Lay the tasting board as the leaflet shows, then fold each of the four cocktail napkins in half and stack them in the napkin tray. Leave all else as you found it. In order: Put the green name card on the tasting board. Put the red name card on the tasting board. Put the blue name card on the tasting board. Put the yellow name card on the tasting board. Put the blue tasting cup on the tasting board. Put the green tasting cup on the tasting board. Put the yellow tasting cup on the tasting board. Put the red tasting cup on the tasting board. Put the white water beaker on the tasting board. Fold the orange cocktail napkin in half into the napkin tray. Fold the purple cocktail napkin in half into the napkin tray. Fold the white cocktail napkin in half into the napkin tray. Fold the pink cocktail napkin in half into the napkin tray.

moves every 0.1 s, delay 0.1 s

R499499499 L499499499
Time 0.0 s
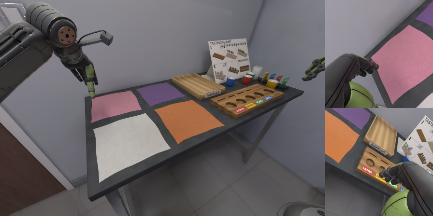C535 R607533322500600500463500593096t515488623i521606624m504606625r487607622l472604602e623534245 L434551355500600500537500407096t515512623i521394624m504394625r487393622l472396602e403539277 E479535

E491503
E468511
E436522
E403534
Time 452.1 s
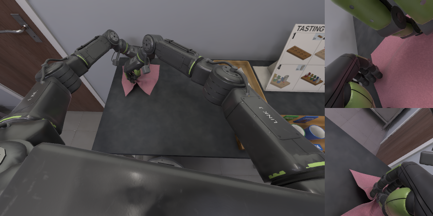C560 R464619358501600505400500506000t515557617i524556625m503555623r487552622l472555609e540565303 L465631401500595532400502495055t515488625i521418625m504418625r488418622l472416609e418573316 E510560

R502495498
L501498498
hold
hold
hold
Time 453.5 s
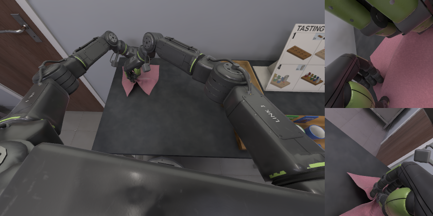C560 R464618358501600505400500506000t515557617i524556625m503555623r487552622l472555609e541563304 L465631399502595532400503496010t517457618i520436623m504429624r488427622l472425609e416574315 E510560

Ri496482491 Lt500493498i500508498r500508500l500508500
L501498498500499499500t500498501i500507499m500505500r500508500l501507500
Lt499501501i500507499m500502501r500507500l501506500
L500498499500498499500t499502502i500506499l500505500
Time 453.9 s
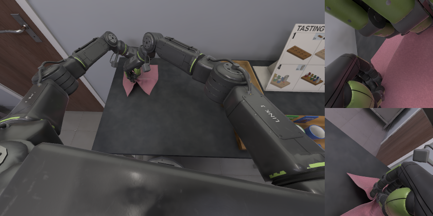C560 R464618358501600505400500506000t515557617i524556625m503555623r487552622l472555609e541563304 L465631399503594533400505495000t517451617i521439623m504439622r488436622l472434609e416574315 E510560

L500498499500497499500t499500501i500507499m500502501r500504500l500504500
L500499498500497499500t500497500i500507498m500503500l500503500
L501499498500497499500t501493498i500509498m500504500r500503500l500502500
Lt501492497i499509497r500503500l500503500
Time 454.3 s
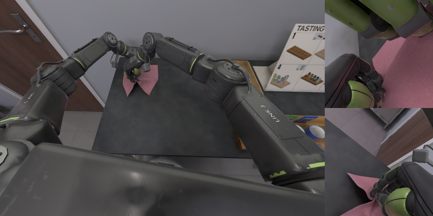C560 R464618358501600505400500506000t515557617i524556625m503555623r487552622l472555609e541563304 L464631399503594533401506491000t517453619i521441624m504441623r488441622l472439609e414575314 E510560

L501498498501499500500t500495498
Lt500499500i499506498r500502500l500503500
Lt499503502i500504499m500499501
Lt499505502i500503499m500498501r500502500
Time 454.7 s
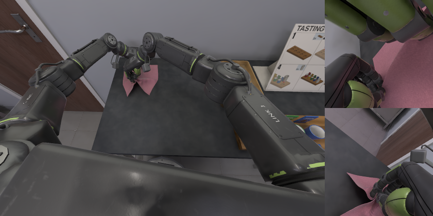C560 R464618358501600505400500506000t515557617i524556625m503555623r487552622l472555609e541563304 L465631399503594533401507490000t516453620i520441625m504443623r488444622l472442609e414575314 E510560

Lt501495499i500508498m500501500
Lt503480491i500514495m500506498l500501500
Lt504472484i499518492m500508496
Lt504472484i499519492m501507497r500501500l500502500
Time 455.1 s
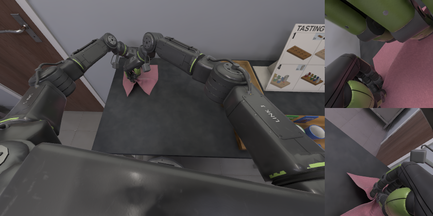C560 R464618358501600505400500506000t515557617i524555625m503555623r487552622l472555609e541563304 L465631399503594533401507490000t516455621i521443625m504446623r488445622l472443609e414575314 E510560

Li499520491m501505498r500502500
Lt505472483l500502500
Lt505476486i495519492m500505499r500502500
Lt504481488l501502500
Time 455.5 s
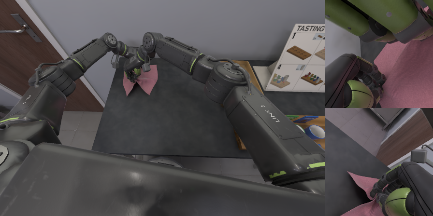C560 R464618358501600505400500506000t515557617i524555625m503555623r487552622l472555609e541563304 L465630399503594534401507490000t515446617i526447624m505447622r488447622l472445609e414575314 E510560

Lr500502500
Lt506480488i496518492m501508497l500502500
Lm501508497
Li497519491r500501500
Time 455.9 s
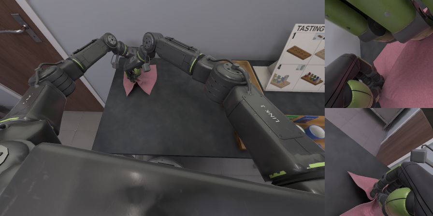C560 R464618358501600505400500506000t515557617i524556625m503555623r487552622l472555609e541563304 L465630399503594534401507490000t513446618i522446625m504447623r488449622l472447609e414575314 E510560

Lt507479487i498520490
hold
hold
Lm501509496
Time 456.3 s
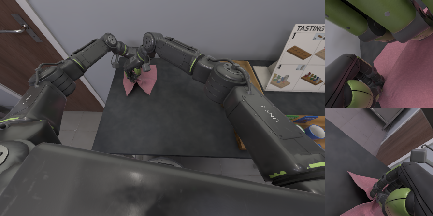C560 R464618358501600505400500506000t515557617i524555625m503555623r487552622l472555609e541563304 L465630399503594533401507490000t515446618i524446625m504447624r488450622l472448609e414575314 E510560

hold
Lr500501500
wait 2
L500497499500501501500
L500495499500502501500
L501492499500503501500t504484490i495517492m500507497
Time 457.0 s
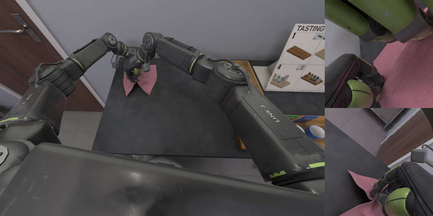C560 R464618358501600505400500506000t515557617i524555625m503555623r487552622l472555609e541563304 L464630399502594533401506491000t515446618i524446625m505447624r488451622l472448609e414575314 E510560

L501491499500504502500t503489494i496514494m500505498
L501490500500504502500t504488493i498515493
L501491500500504502500t506487493i500517492m502507497
L501491499500504502500l500501500
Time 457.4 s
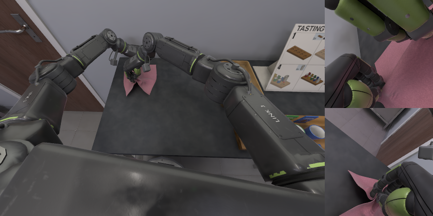C560 R464618358501600505400500506000t515557617i524555625m503555623r487552622l472555609e541563304 L465627399502594533400503497000t514445618i524445625m504447624r488451622l472448609e416572316 E510560

L500492499500503502500t504486492
L500492499500503502500i496517492m500507497
L501493499500503501500t504485491
L501495499500502501500t504484491i495518492
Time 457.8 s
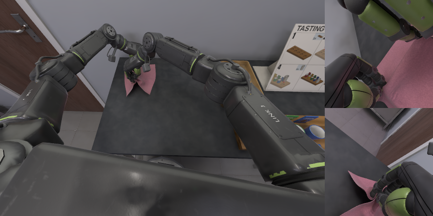C560 R464618358501600505400501506000t515557617i524555625m503555623r487552622l472555609e541563304 L464624399501595533400501502000t515442617i525450624m504448624r488451622l472449609e417571317 E510560

L501496499t503488492m501506497
Lt504486491i495509496m501506497
hold
hold
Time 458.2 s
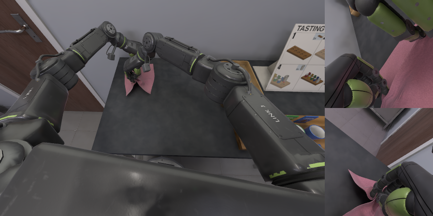C560 R464618358501600505400500506000t515557617i524555625m503555623r487552622l472555609e541563304 L464623400501595532400500503000t516437615i524456622m504451622r488451622l472449609e417570317 E510560

Lr499501500l501501500
Lt503488492
Lt503490493i495507496l501500500
Lt501503501i496500499m500499500r500495500l499495501
Lt500521508i498491502m500491502r500492500l499491500
Lt502531510i501485503m500490502r500488500l499489500
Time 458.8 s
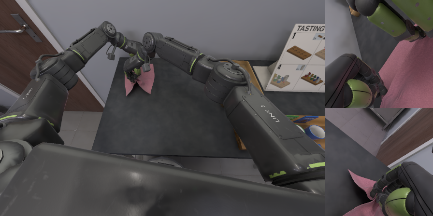C560 R464618358501600505400500506000t515557617i524555625m503555623r487552622l472555609e541563304 L464623400501595532400500503000t514437614i521453622m504450622r487447622l472445610e417570317 E510560

Lm500489503l500493500
Li501486504r500494500l501494500
Lt501529511
Li501485505
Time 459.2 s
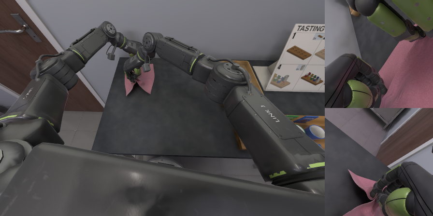C560 R464618358501600505400500506000t515557617i524555625m503555623r487552622l472555609e541563304 L464623400501595532400500503000t514440613i521453620m504449622r487438622l473436609e417570317 E510560

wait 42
Lt501533511i501481505m500486503r500495500l500496500
L500495498
L500492498t501534511i500479505m500488503r500495500l500495500
L500491498t501537511i500480505m500484504r500494500l500494500
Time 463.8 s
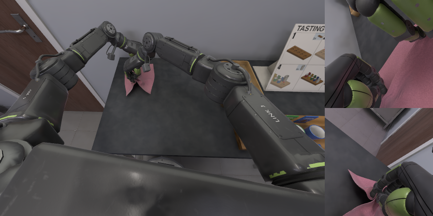C560 R464618358501600505400500506000t515557617i524555625m503555623r487552622l472555609e541563304 L464622400501595533400500503000t514441613i521453620m503445622r487434622l473432609e417570317 E510560

L500492498t501535511i502478506m500487503r500497500l500497500
L500492499t500538511i501476506m500482503r500492500l500492500
L500493499t502531509i500478506m501491502r500499500l500498500
L500494498t502517502i499486501m501490501r501493500l500492500
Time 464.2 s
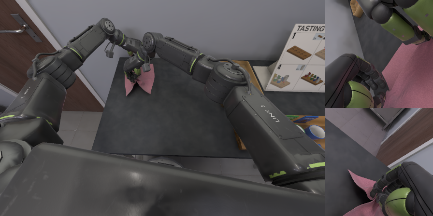C560 R464618358501600505400500506000t515557617i524555625m503555623r487552622l472555609e541563304 L464619400501595532400500503027t514473624i522433625m503429625r487427622l473425609e416569317 E510560

L500494498t501507500i499493500m501495500r501497500l500497500
L501494498t501508500i500491500m500493500r500493500l500493500
hold
Lm500497500
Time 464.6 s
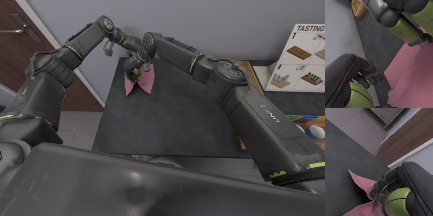C560 R464618358501600505400500506000t515557617i524555625m503555623r487552622l472555609e541563304 L464618399501595533400500503048t515484624i521422626m504422625r488421622l472419610e416568317 E510560

L500498499i500499500
hold
hold
L499502497500499498500t500499500i500501500m500501500r500501500l500501500
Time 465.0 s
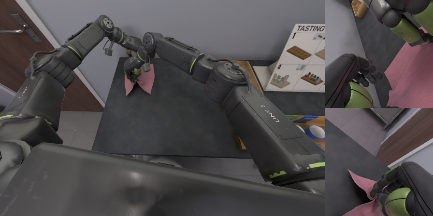C560 R464618358501600505400500506000t515557617i524555625m503555623r487552622l472555609e541563304 L463618400501595532400500503052t515486624i521420626m504420625r487419622l472417609e416568317 E510560

L497506497500497496500
L497509498
L499510498i500501500
L500510498
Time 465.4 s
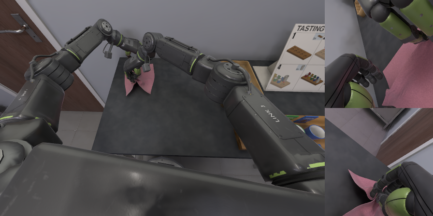C560 R464618358501600505400501506000t515557617i524555625m503555623r487552622l472555609e541563304 L462621399504595532400504500050t515486624i521420626m504421625r487420622l472418610e415571316 E510560

L500510498
L500508499
L500506499
L500504498
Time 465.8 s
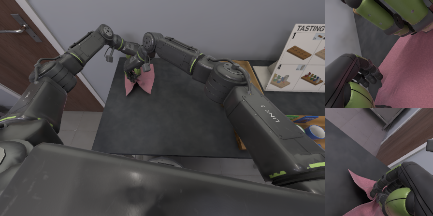C560 R464618358501600505400500506000t515557617i524555625m503555623r487552622l472555609e541563304 L462626399504595532400504500050t515486624i521421626m504421625r487420622l472418610e416573316 E510560

L501502498t500496500i500504500m500504500r500504500l500504500
L501500498500499500500t500490499i500505499m500503499
L501499498500498499500t500496500i500505500m500504500r500505500
L500499498500498499500t500496500i500505500m500505500r500505500l500504500
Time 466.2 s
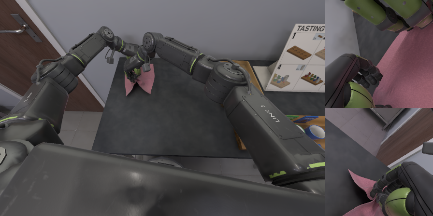C560 R464618358501600505400500506000t515557617i524555625m503555623r487552622l472555609e541563304 L462627399504595532400504499040t515480624i521425625m504424625r487424622l472422610e416573315 E510560

L500498498500498499500t500498500i500504500r500506500l500505500e499498500
L501498498501497499500t500497500i500505500m500505500r500506500e497498500
L501498499501497499500t500492500i500505500m500505500r500506500l500509500
L501499498500497499500t500497500i500505500m500505500r500506500l500505500
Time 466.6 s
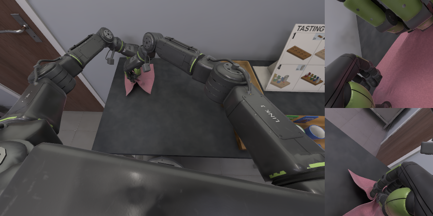C560 R464618358501600505400500506000t515557617i524555625m503555623r487552622l472555609e541564304 L462627399504594533400506495032t515477624i521430625m504429625r487431622l472427610e414573315 E510560

L501498498500497498500t500492500i500505500m500505500r500506500l500505500
L500498499500497499500t500497500i500505500m500505500r500505500l500506500
L500498499500498499500t500497500i500505500m500505500
Lt500497500m500504500
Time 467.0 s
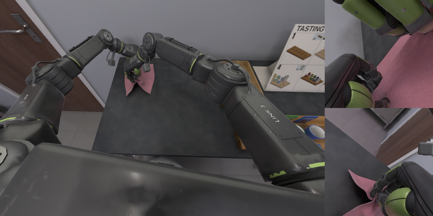C560 R464619358501600505400500506000t515557617i524555625m503555623r487552622l472555609e541564304 L462627399504594533401508491019t515470624i521437625m504436625r487438622l472435610e413574314 E510560

Lt500494499i500503499m500501500
Lt501484495i499508497m500504498r500505500l500504500
L501499498t500497500i500504500m500505500r500506500l500506500
Lt499500501r500506500l500506500
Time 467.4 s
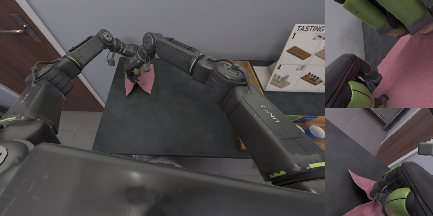C560 R464619358501600505400500506000t515557617i524555625m503555623r487552622l472555609e541564304 L462627399505594533401508491003t516460622i521444624m504440624r487441622l472439610e413574314 E510560

Lt499504503i501500502m500503501r500506499l501506500
Lt500499501i500503500m500504500r500506500l501506500
Lt500497500i500505500m500505500r500506500l500506500
Lt500495500i500505500m500505500r500505500l500505499
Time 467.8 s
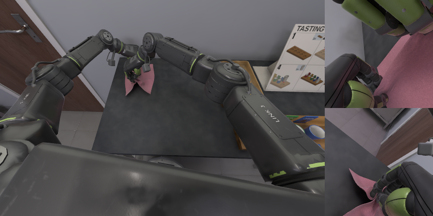C560 R464619358501600505400500506000t515557617i524555625m503555623r487552622l472555609e541564304 L462627399505594533401508491003t515463624i521445625m504445625r487448622l472447610e413574314 E510560

Lt500496500i500505500m500505500
Lt500495500i500506499m500505500
Lt500493499i500506498m500505499r500501500
Lm500501499
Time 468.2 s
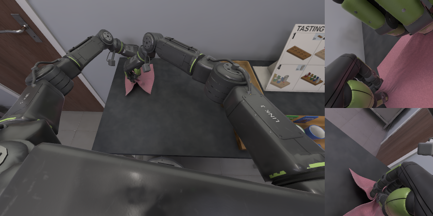C560 R464619358501600505400500506000t515557617i524555625m503555623r487552622l472555609e541564304 L462627399505594533401508491000t515462625i522448626m504450626r487452622l472451609e413574314 E510560

Lt502479492i498513495m500505497
Lt504465483i497520491m501509495
Lt506458475i496525487m501512493
hold
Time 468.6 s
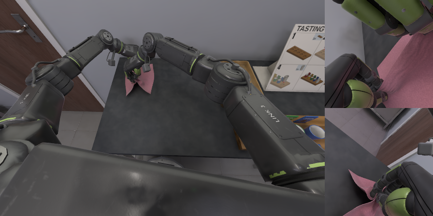C560 R464619358501600505400500506000t515557617i524555625m503555623r487552622l472555609e541564304 L462627399505594533401508491000t515459625i521448626m505450626r487453622l472451609e413574314 E510560

hold
hold
Lt506461477
Li496525488
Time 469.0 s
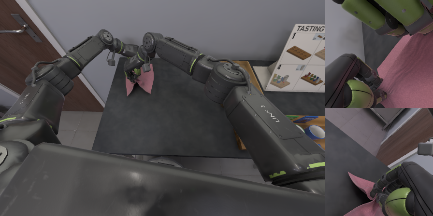C560 R464619358501600505400500506000t515557617i524555625m503555623r487552622l472555609e541564304 L462627399505594533401508491000t515457624i523448626m505449626r487453622l472451609e413574314 E510560

hold
hold
hold
hold
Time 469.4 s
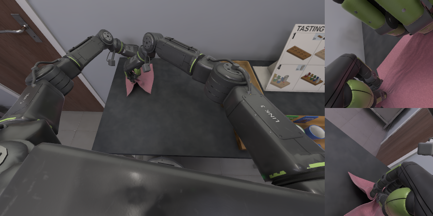C560 R464619358501600505400500506000t515557617i524555625m503555623r487552622l472555609e541564304 L462627399505594533401508491000t514457624i522448626m505450626r487453622l472451609e413574314 E510560

hold
hold
Li496526487
hold
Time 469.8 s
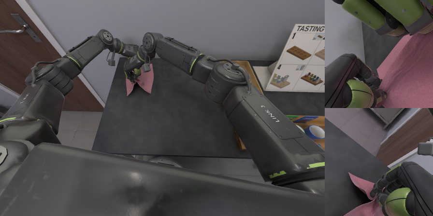C560 R464619358501600505400500506000t515557617i524555625m503555623r487552622l472555609e541564304 L462627399505594533401508491000t515457624i522448626m505450625r487453622l472451609e413574314 E510560

hold
hold
hold
hold
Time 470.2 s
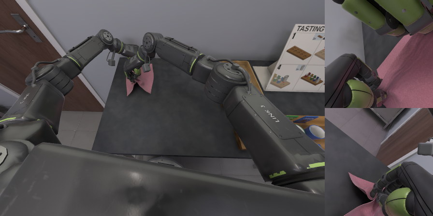C560 R464619358501600505400500506000t515557617i524555625m503555623r487552622l472555609e541564304 L462627399505594533401508491000t515457624i522448626m505450625r487453622l472451609e413574314 E510560

hold
R501496498 L501495498500500501500
R501494498500499501500 L501492498500501502500
R502492497 L501488499500503502500
R502490496499499500500 L502486499500504502500
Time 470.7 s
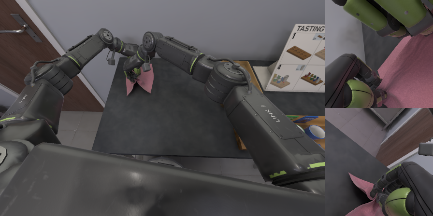C560 R464617358500600505400500505000t515557617i524555625m503555623r487552622l472555609e542563304 L462625399504594533401507492000t515457624i522448626m505450625r487453622l472451609e413572314 E510560

R502489496 L503485499500504502500
R502490496499499500500 L502486499500504503500
R502490496 L502486498500504503500
R501490496 L502485498501504502500
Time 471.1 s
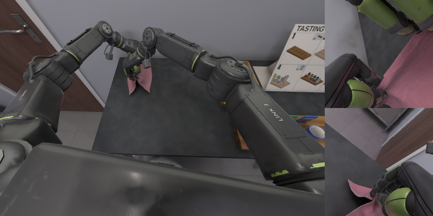C560 R464613357500600504400500503000t515557617i524555625m503555623r487552622l472555609e542561304 L462620399502595532400503498000t515457624i522448626m505450625r487453622l472451609e414569316 E510560

R502489496 L502485499501504502500
R502489496 L502486498500503502500
R502490496 L503485498
R502490496 L502486498501500500500
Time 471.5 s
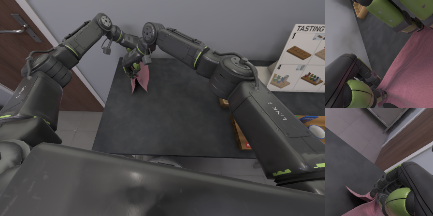C560 R465609356500600504400500503000t515557617i524555625m503555623r487552622l472555609e544559305 L463614399501595533400500503000t515457624i522448626m505450625r487453622l472451609e414566317 E510560

R502490497 L502486498502500500500
R501490496 L502485497
R502489496 L502485497501500500500
R502489496 L502486498
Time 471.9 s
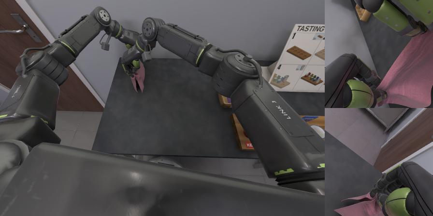C560 R465605356500600504400500503000t515557617i524555625m503555623r487552622l472555609e545557305 L464608398501594534400500504000t515457624i523448626m505450625r487453622l472451609e412564316 E510560

R502490496 L503486498501499500500
R502490497 L503485497502500500500e497493500
R502490497e500491501 L502485497e497492499
R502490496e501489501 L501486498501500500500
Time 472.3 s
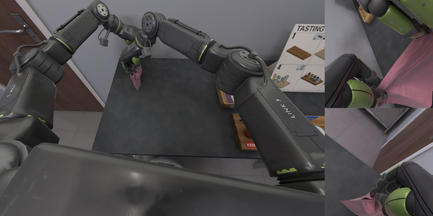C560 R465601355500600503400500503000t515557617i524555625m503555623r487552622l472555609e546554306 L464602398501593536400500504000t515457624i523448626m505450625r487453622l472451609e410561316 E510560

R502491497e501490500 L502487498
R502492497 L502489498501499500500
R502494497 L502492498
R501496497 L502494498501500500500
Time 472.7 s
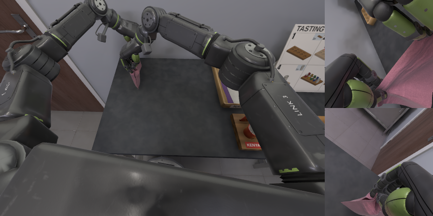C560 R466598354500600504400500503000t515557617i524555625m503555623r487552622l472555609e548551306 L465598397501593537400500503000t515457624i523448626m505450625r487453622l472451609e410560316 E510560

R501497498
R501498498
hold
hold
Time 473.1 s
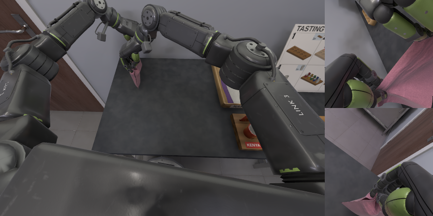C560 R466598354500600503400500503000t515557617i524555625m503555623r487552622l472555609e548551306 L465597397501593537400500503000t515457624i523448626m505450625r487453622l472451609e410559316 E510560

hold
hold
hold
hold
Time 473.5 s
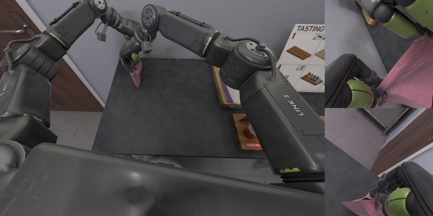C560 R466598354500600503400500503000t515557617i524555625m503555623r487552622l472555609e548551306 L465597397501593537400500503000t515457624i523448626m505450625r487453622l472451609e409559316 E510560

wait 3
B501493498
B504481495
L504498499 B507466491
B508454487
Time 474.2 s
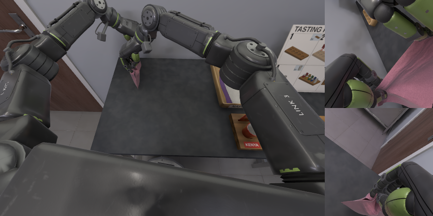C560 R467598354501600504400501503000t515557617i524555625m503555623r487552622l472555609e554551306 L466597397502593537400501503000t515457624i523448626m505450625r487453622l472451609e416559317 E510560

B509447485
B510444484
B510445484
B509450486
